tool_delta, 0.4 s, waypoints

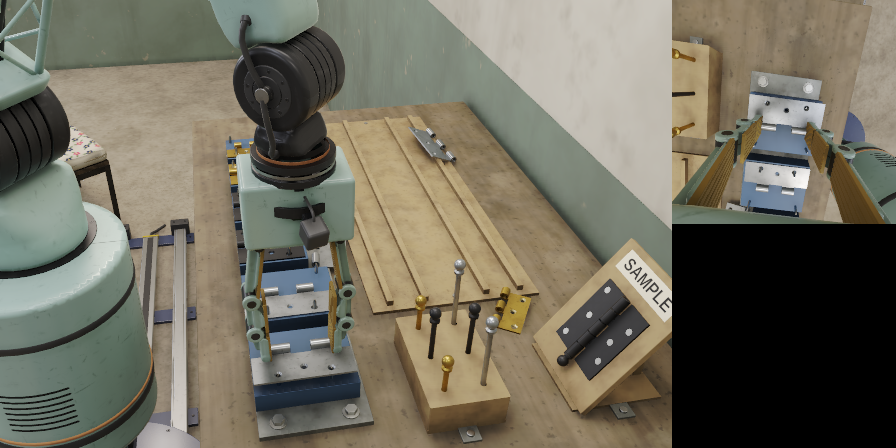R -42 587 626, 0 100 -1, -98 0 -18, 75. Base. Camera 659, 0 56 83, 100 -1 0

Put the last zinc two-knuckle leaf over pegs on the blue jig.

R500500515500500500490 B500500500
